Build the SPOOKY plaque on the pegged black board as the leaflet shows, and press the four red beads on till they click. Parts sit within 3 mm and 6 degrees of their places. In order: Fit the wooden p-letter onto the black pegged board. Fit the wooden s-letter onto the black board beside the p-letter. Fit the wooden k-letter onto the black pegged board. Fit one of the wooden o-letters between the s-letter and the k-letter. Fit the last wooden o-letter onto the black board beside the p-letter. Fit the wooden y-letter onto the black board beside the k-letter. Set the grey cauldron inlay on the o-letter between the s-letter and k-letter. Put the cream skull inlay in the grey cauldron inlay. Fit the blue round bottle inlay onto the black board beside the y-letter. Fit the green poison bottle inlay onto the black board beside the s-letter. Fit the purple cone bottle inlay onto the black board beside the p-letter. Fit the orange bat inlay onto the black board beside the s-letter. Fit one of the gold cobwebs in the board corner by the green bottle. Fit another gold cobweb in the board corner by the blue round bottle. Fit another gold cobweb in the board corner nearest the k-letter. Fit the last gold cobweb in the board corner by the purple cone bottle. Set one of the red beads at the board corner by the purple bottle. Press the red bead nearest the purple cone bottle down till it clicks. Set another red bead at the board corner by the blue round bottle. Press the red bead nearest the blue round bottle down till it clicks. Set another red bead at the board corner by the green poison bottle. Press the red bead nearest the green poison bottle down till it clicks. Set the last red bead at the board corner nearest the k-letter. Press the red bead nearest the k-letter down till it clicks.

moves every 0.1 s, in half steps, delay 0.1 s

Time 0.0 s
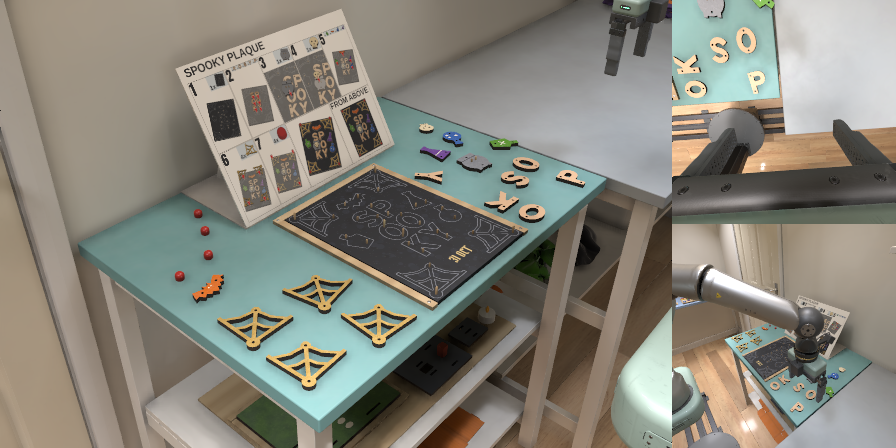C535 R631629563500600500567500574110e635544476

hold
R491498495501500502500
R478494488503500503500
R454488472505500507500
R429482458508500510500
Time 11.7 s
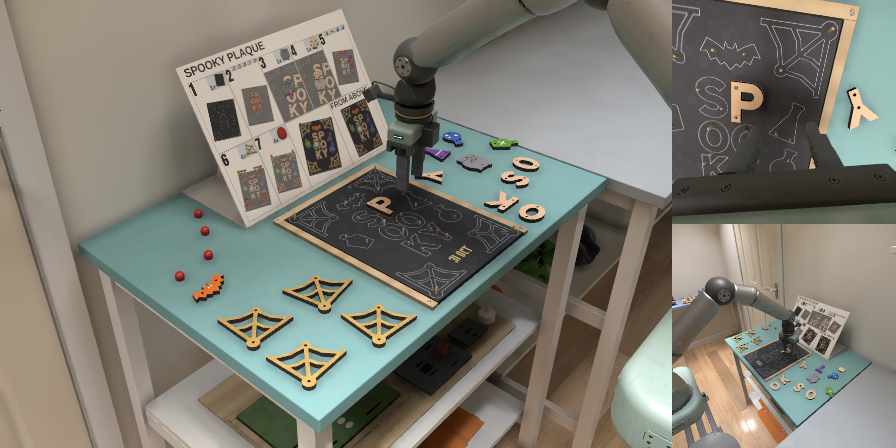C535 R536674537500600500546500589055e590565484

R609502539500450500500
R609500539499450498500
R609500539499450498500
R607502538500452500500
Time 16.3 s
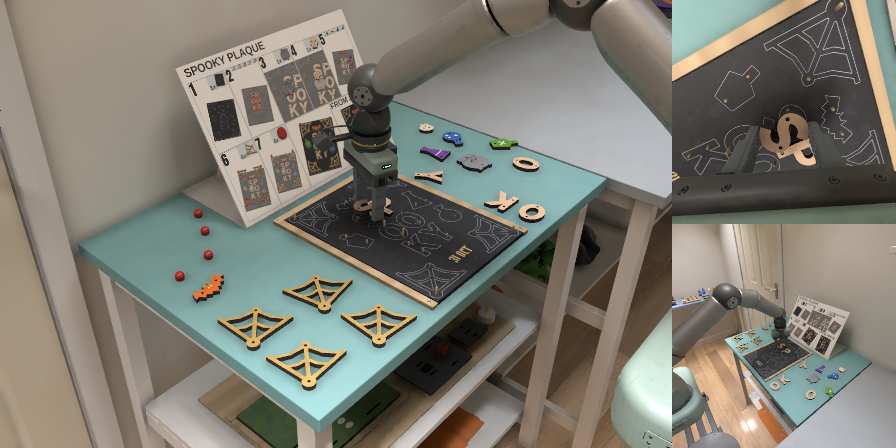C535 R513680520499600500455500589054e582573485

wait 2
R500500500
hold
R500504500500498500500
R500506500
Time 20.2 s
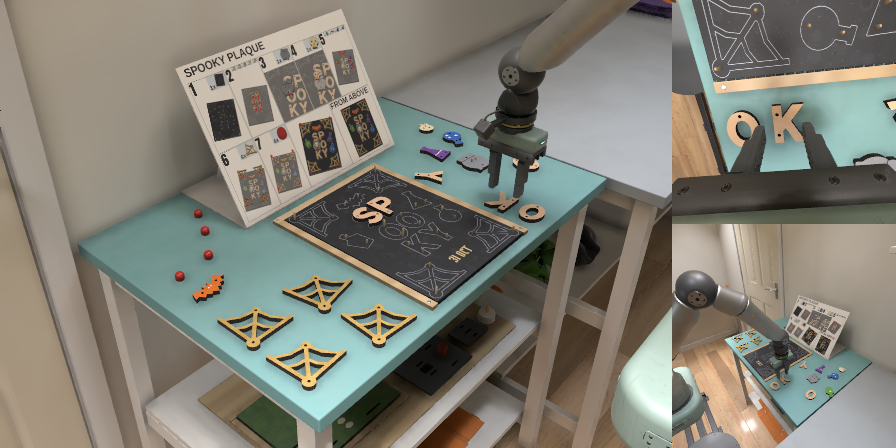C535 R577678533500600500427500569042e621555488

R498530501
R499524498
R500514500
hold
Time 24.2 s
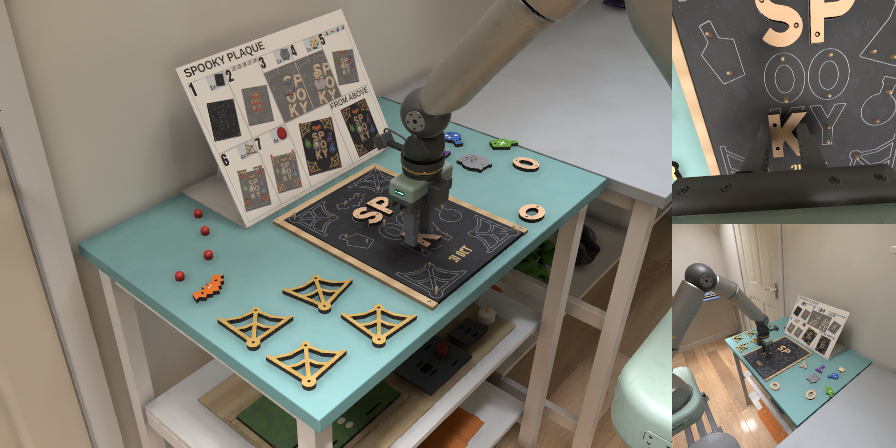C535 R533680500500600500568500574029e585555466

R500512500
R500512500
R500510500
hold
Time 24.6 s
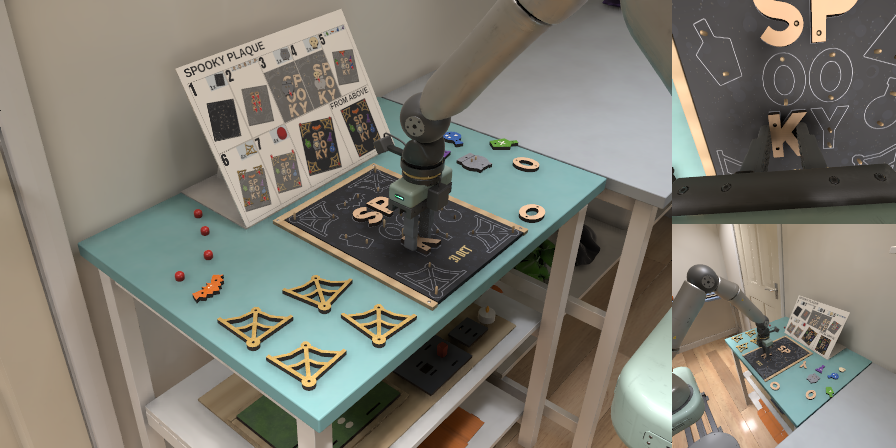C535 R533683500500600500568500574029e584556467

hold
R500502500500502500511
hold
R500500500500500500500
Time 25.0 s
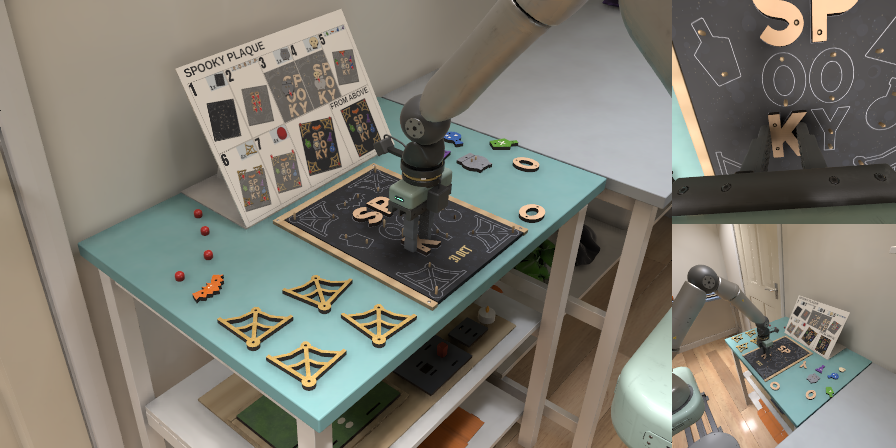C535 R533683500500600500568500573034e584557467

hold
R500498500
R500486500
R501470502
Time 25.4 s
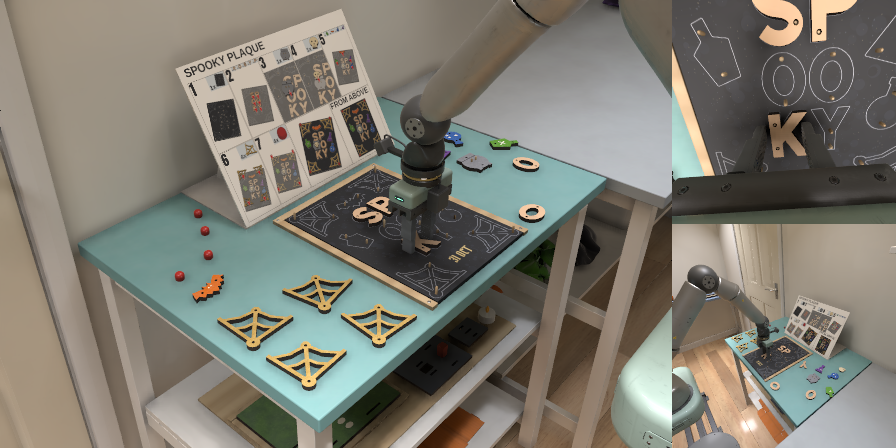C535 R533683500500600500568500573040e584556467

R512462514
R528464532500498500500
R550472557
R569484578500496500516
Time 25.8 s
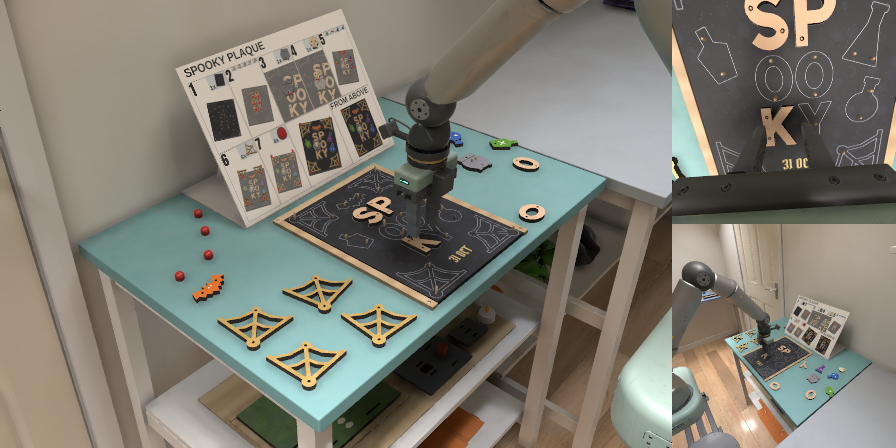C535 R536676503500600500568500574040e589553466

R579492591500494500500
R585498595
R585500597500496500500
R584500597500494500500
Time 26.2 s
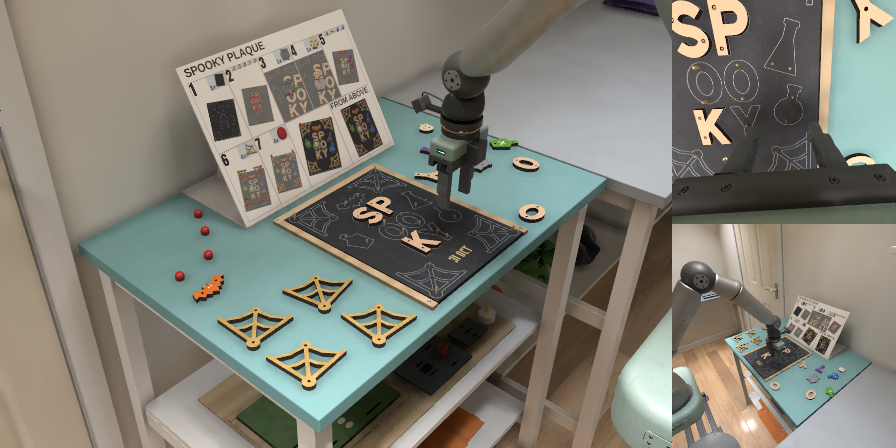C535 R553674522500600500565500576056e598552475

R585500597
R585502597500496500500
R584500597500494500500
R583502596
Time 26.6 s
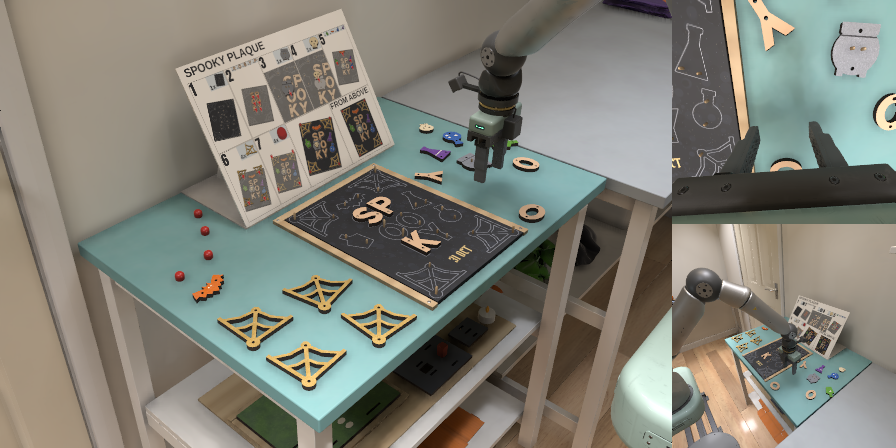C535 R572673544499600500562501578056e608556485

R581504592502496499500
R576508585502496499500
R556516563
R536520539500498500500
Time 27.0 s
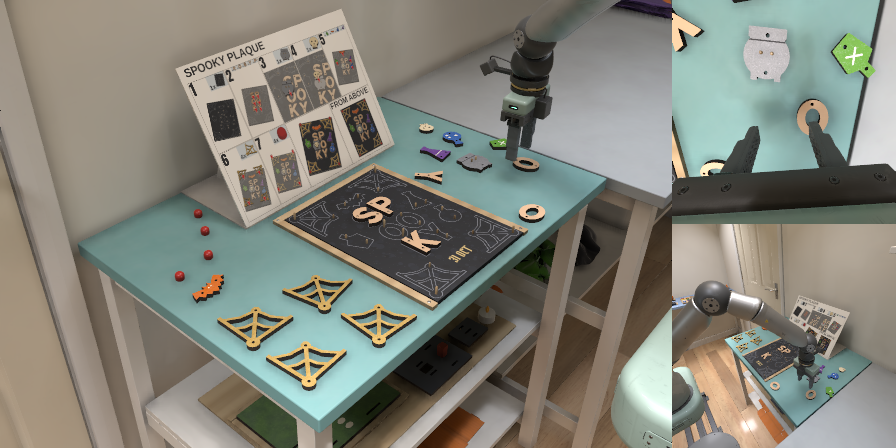C535 R590674565500600500560501580056e616563496

R515514520
hold
hold
R499498498
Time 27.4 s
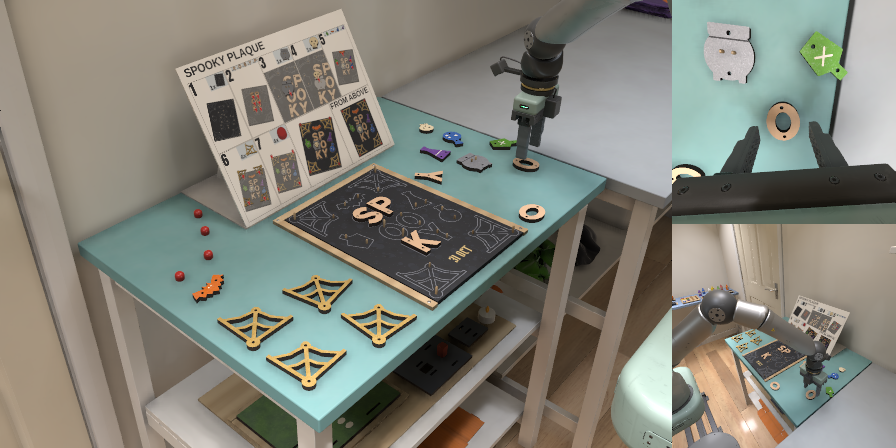C535 R595678570500600499559501581056e619568500

R500502500
R500512500
R499524498
R499532498
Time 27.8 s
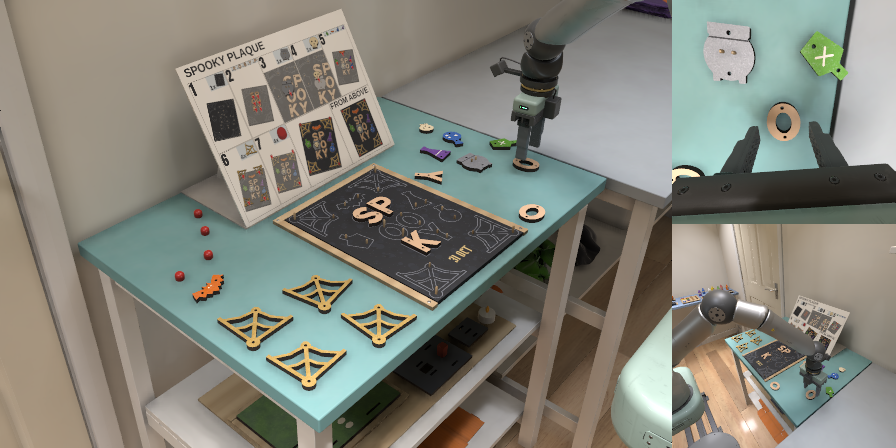C535 R595678570500600500559501581056e618568500

R500532500
R500524500
R500512500502500499500
R502506499
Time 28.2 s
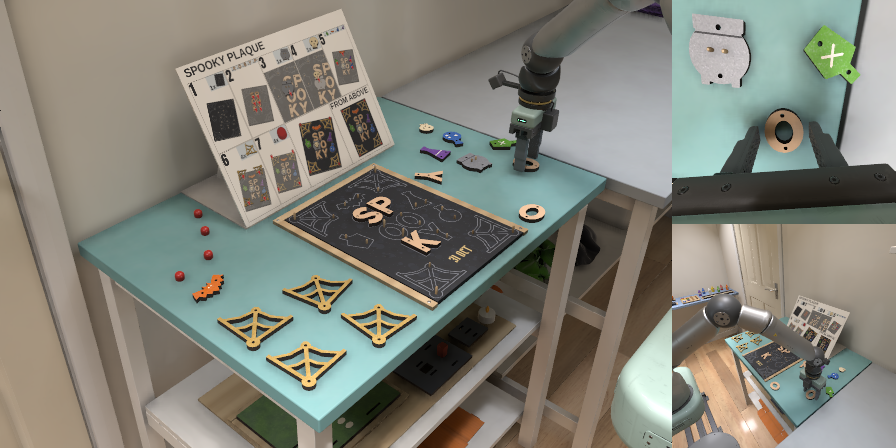C535 R595685570500600500559501581056e618571502

hold
hold
R500500500500500500480
hold
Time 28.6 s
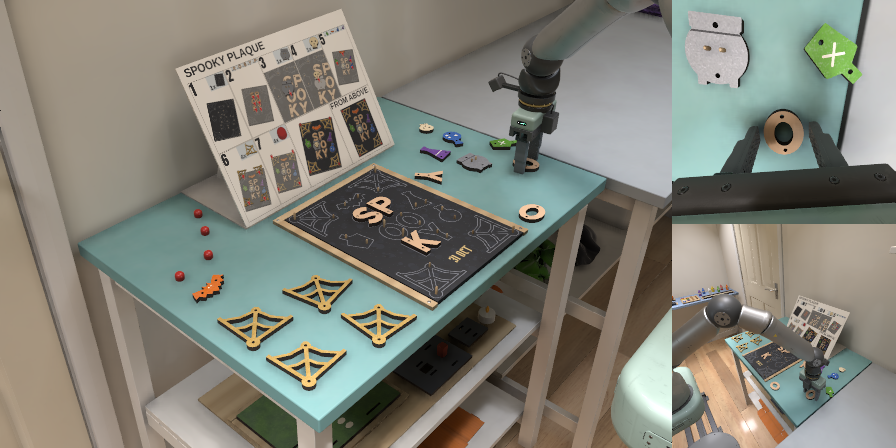C535 R595686570500600500559500581056e617571502

hold
hold
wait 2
R500484500
R497468497
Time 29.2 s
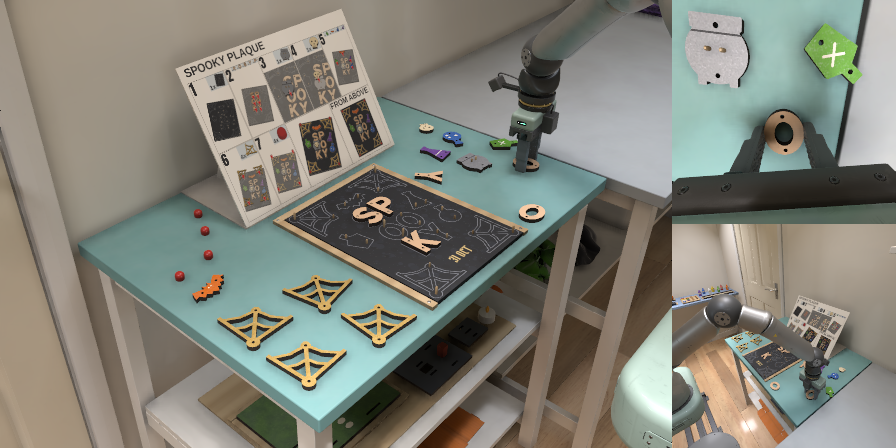C535 R595686570500600500559500581043e617571502

R486456486
R470454474500502500500
R441462453
R419474434497504499500
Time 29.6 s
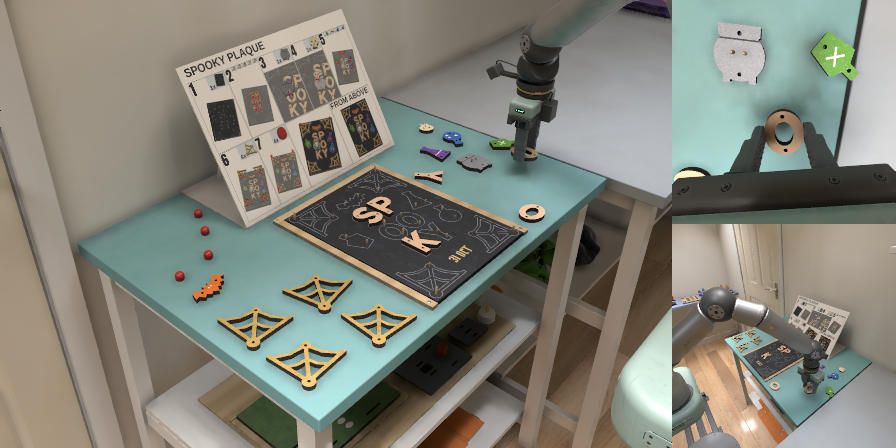C535 R592677567500600501560500580043e617565497

R408488423
R404496419500504500500
R401500418501506502500
R401500418500506500500
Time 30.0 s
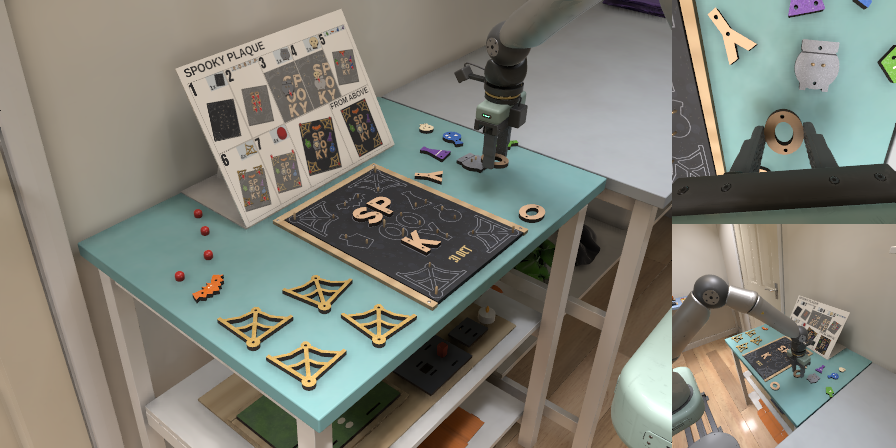C535 R572673551500600500562500579043e607559488

R402500419500504500500
R404500419498504501500
R404500419498504501500
R402502419500504500500
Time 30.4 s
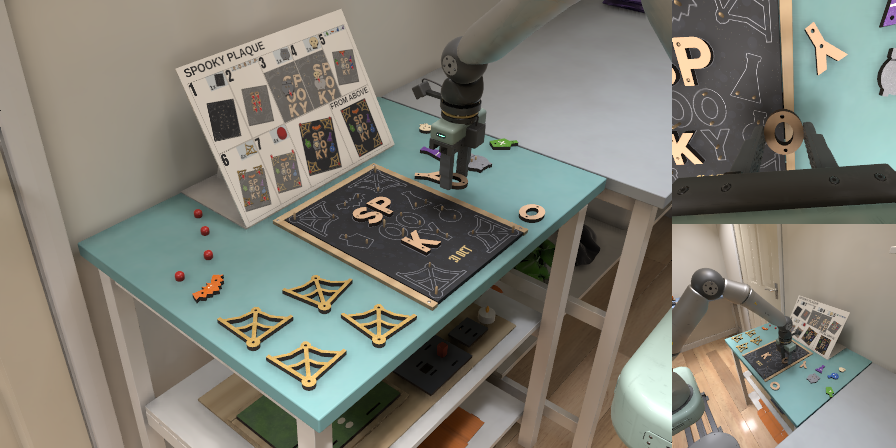C535 R550673532500600500565500576043e596557479

R404506421500504500500
R413510426500504500500
R436520444
R460526467501502502500
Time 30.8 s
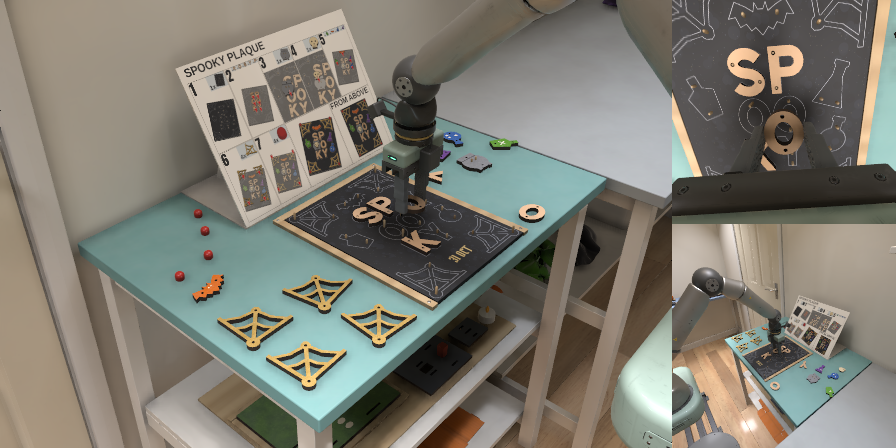C535 R529675515500600500567500574043e584559471

R481518486
hold
hold
hold
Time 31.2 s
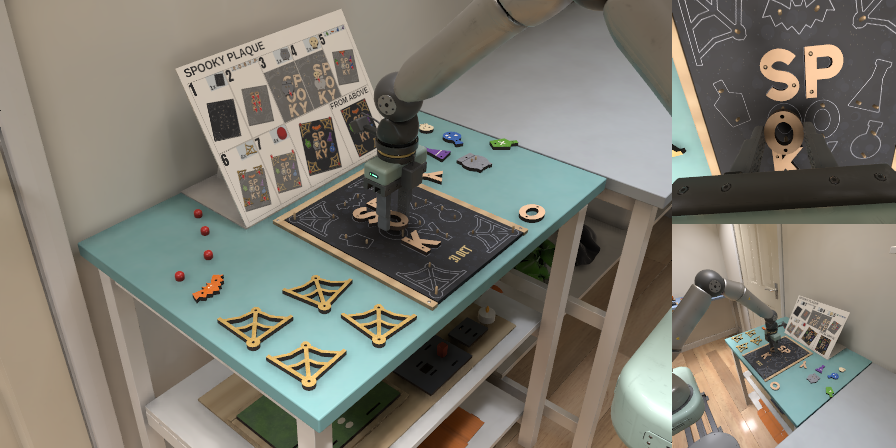C535 R524678510500600501568500573043e580561470

R501502502
R501504502
R501510502
R500514500
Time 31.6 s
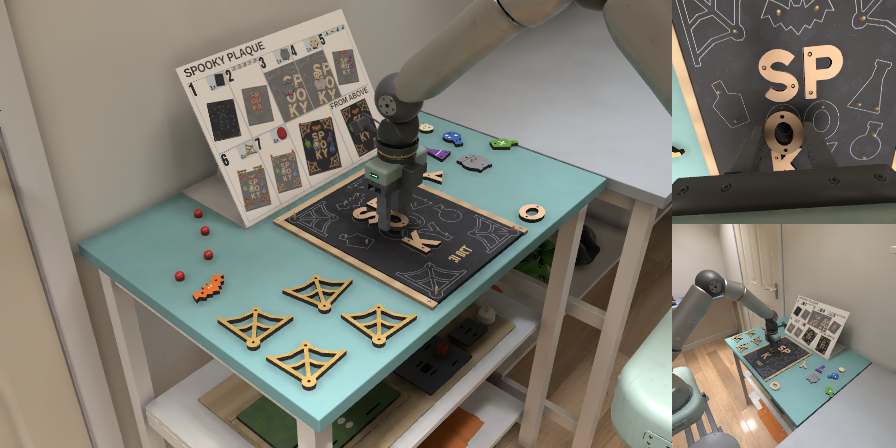C535 R524679510500600500568500573043e580561470

R500516500
R500516500
R500512500
R500508500
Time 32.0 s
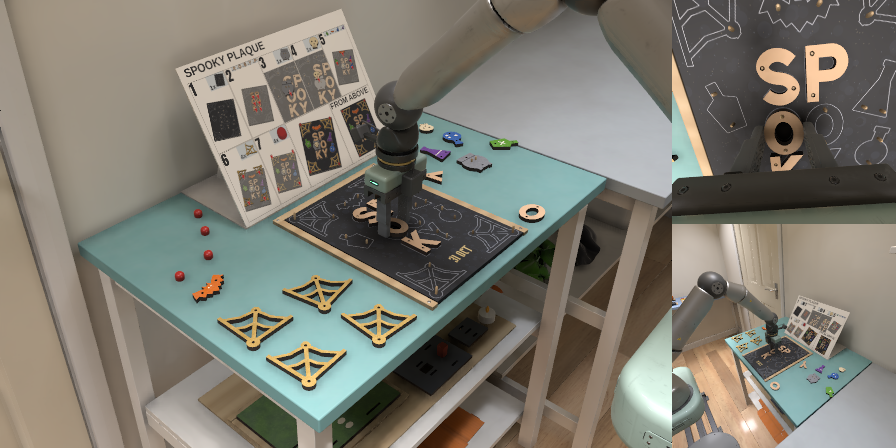C535 R524682510500600500568500573043e579563471

R500506500
hold
hold
R500500500500500500511
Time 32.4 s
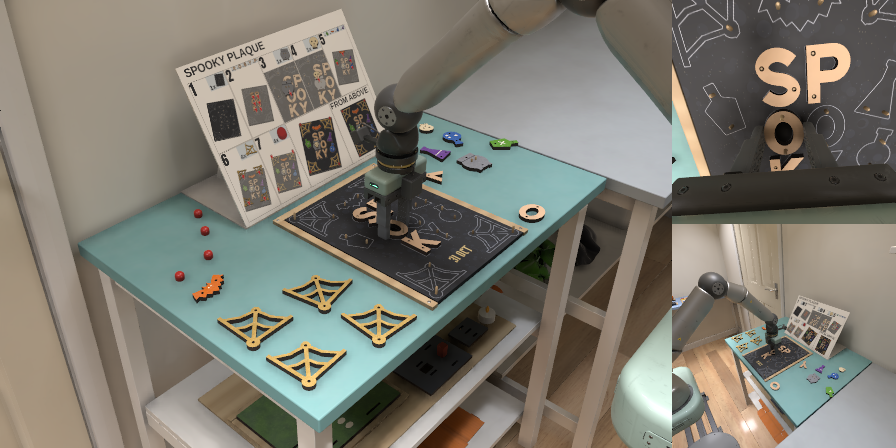C535 R524683510500600501568500573043e579563472

hold
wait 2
R500498500
R500484500
R503470501
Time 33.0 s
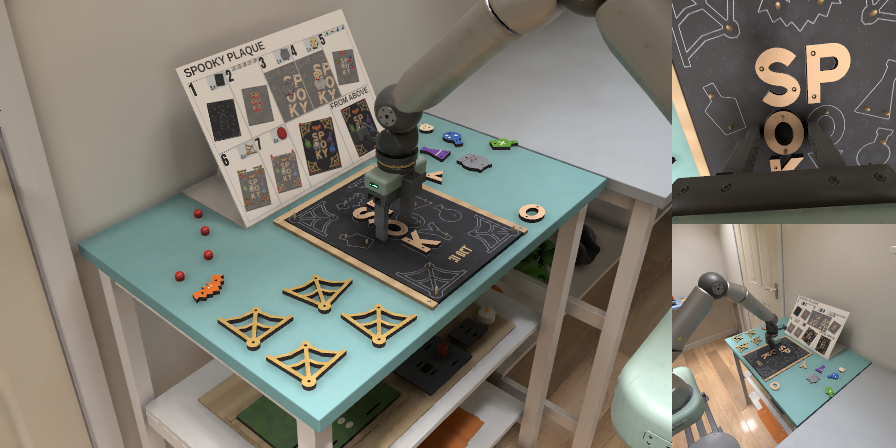C535 R524683510500600501568500573054e579563471

R517464504500502500500
R541464509499504498500
R577472518497508499500
R603482524498510501510
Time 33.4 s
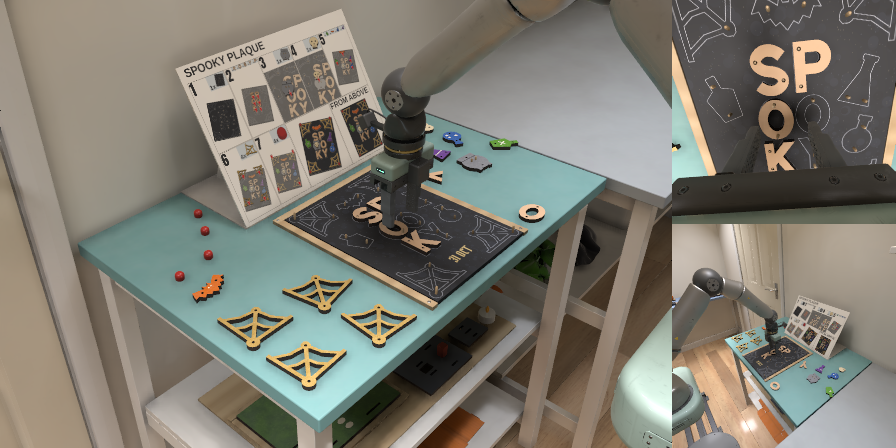C535 R528676511500600500569500572054e583558470

R620492528500512500500
R626498528500512500500
R629500529500512500500
R627500530499512498500
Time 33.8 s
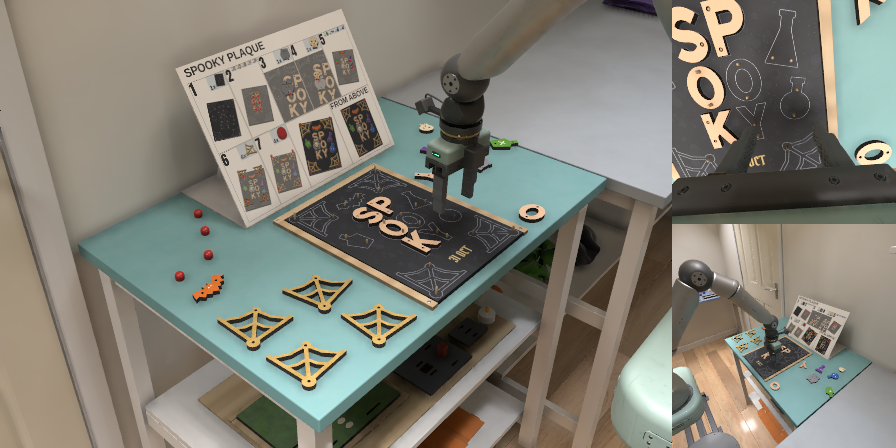C535 R554674517500600500575500566064e597550471

R622504527499512498500
R613508527500512500500
R586516519500508500500
R552520511499504498500
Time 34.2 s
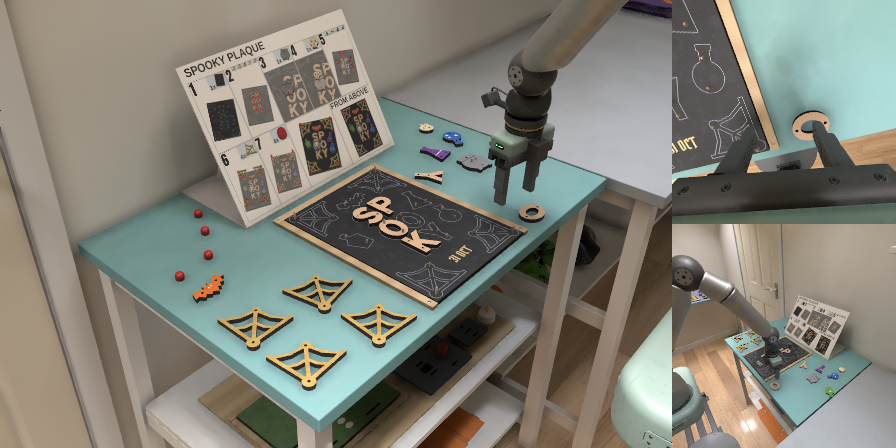C535 R581674524499600500581500559064e609546473

R524514505
hold
hold
hold
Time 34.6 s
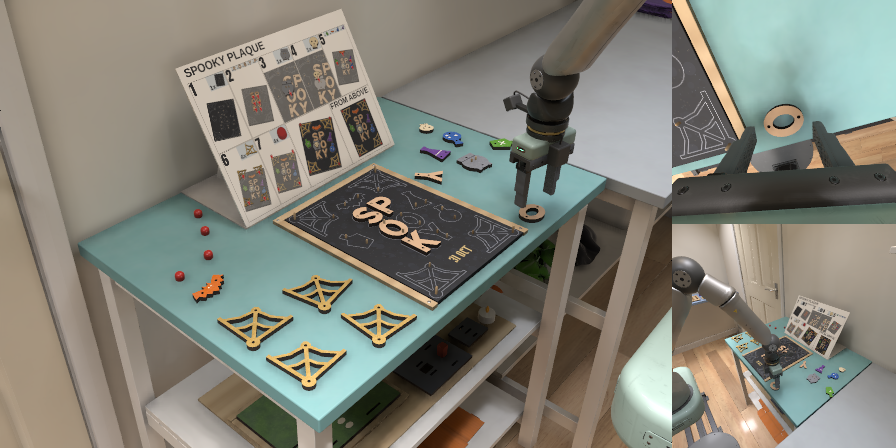C535 R588677525500600500582500557064e612547475

R500512500
R500526500
R499534498500502500500
R499532498
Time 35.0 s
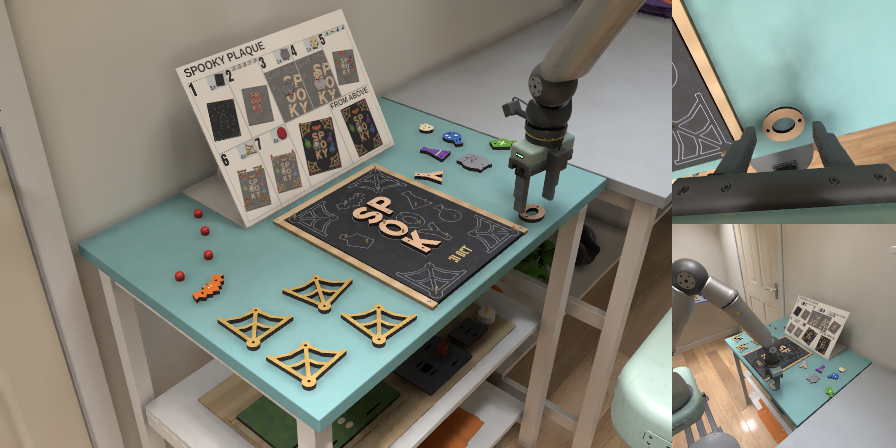C535 R588681525500600500582500557064e611549477

R500524500
R498514501
hold
hold
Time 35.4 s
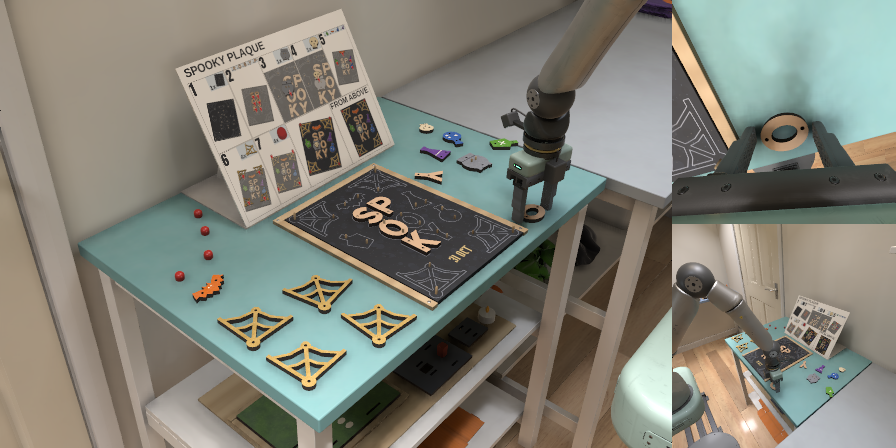C535 R588686525500600500583500556064e609551480

R500500500500500500480
hold
hold
hold
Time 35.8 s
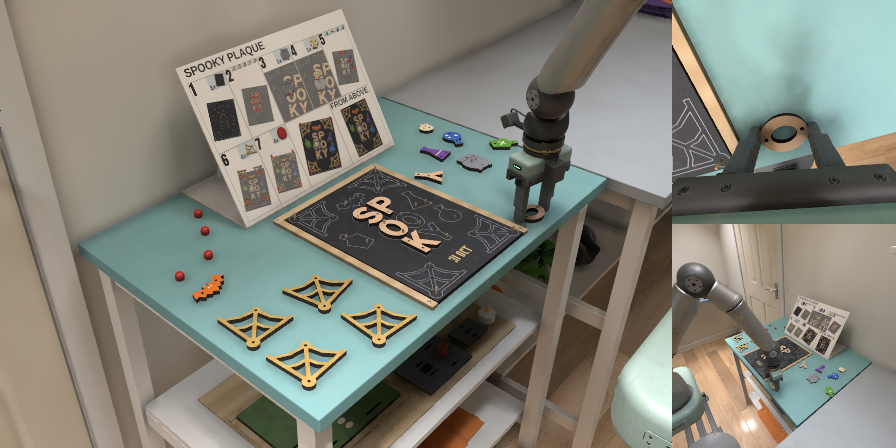C535 R588686525500600500583500556052e609551480

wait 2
R500484500
R500468500
R488456498500510500500
R471454497500524500500e500480470
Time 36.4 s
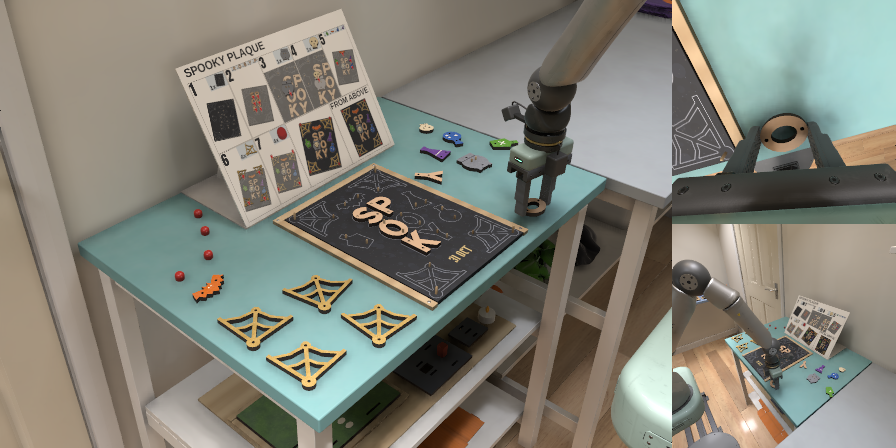C535 R588681525500600500583500555052e610550478

R446462494500544500500
R426476494500562500500
R414490492500570500500
R412496491500574500500
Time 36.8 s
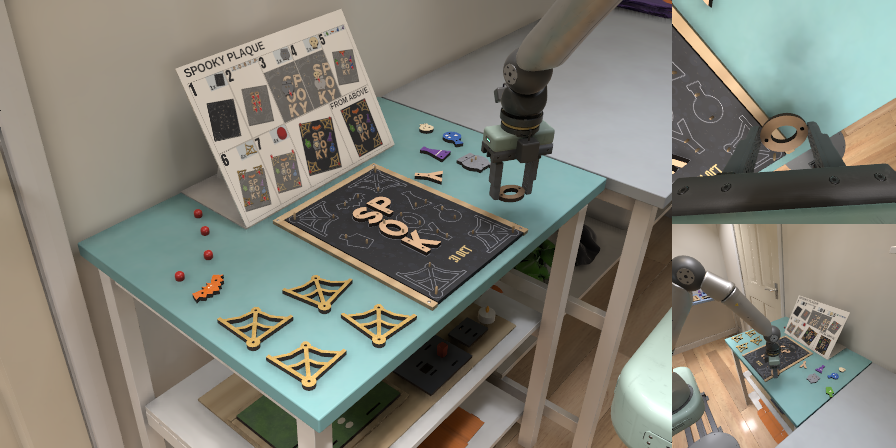C535 R574674524500600500598500520052e605547471

R409500490500576500500
R407500491500576500500
R407500491500576500500
R410502492501576502500
